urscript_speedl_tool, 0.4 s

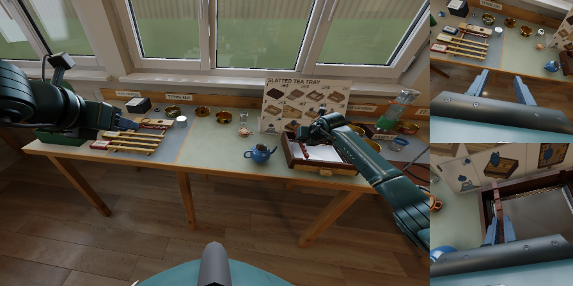R 387 431 551, 9 79 61, 99 -1 -15, 11. L -230 209 329, 13 67 73, 98 0 -18, 56. Base. Head 0 39. Camera 1317, 0 63 78, 100 0 0

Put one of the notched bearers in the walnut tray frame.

speedl(in_tool([-0.003, 0.002, 0.003, -0.02, 0.00, 0.00]), a=5) # right
rq_move(255) # right
speedl(in_tool([0.000, 0.000, 0.000, 0.00, 0.00, 0.00]), a=5) # left
rq_move(126) # left
set_base([0.000, 0.000, 0.000])
set_head([0.00, 0.00])
